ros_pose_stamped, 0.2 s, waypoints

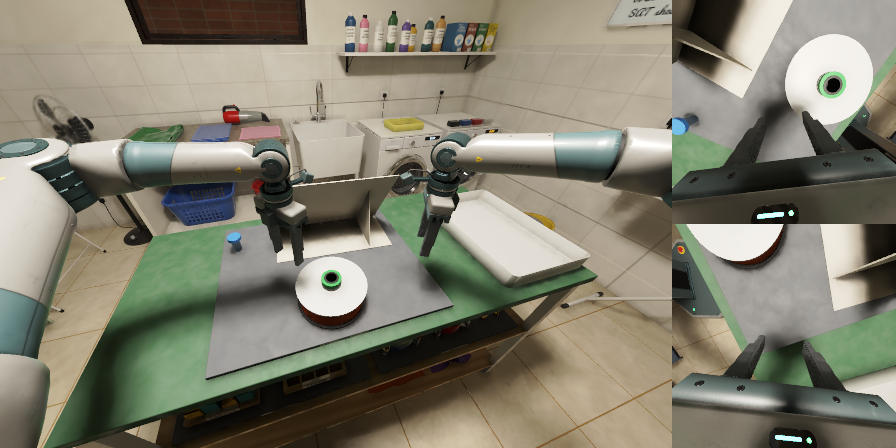R 640 -199 160, 0 0 -100, 99 -13 0, 70. L 563 172 159, 0 0 -100, -53 -85 0, 68. Base. Camera 143 7 597, 79 7 -61, 9 -100 0
right_pose: {position: {x: 0.6395, y: -0.1990, z: 0.1601}, orientation: {x: -0.751, y: -0.660, z: 0.000, w: 0.000}}
right_gripper: {position: 0.0701}
left_pose: {position: {x: 0.5633, y: 0.1716, z: 0.1594}, orientation: {x: 0.961, y: -0.278, z: 0.001, w: 0.002}}
left_gripper: {position: 0.0677}
base: {forward: 0.0000, left: 0.0000, turn_left: 0.000}

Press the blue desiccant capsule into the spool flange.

right_pose: {position: {x: 0.6396, y: -0.1989, z: 0.1601}, orientation: {x: -0.751, y: -0.660, z: 0.001, w: 0.000}}
left_pose: {position: {x: 0.5797, y: 0.2521, z: 0.1593}, orientation: {x: 0.979, y: -0.206, z: 0.000, w: 0.002}}
base: {forward: -0.0001, left: -0.0001, turn_left: 0.000}
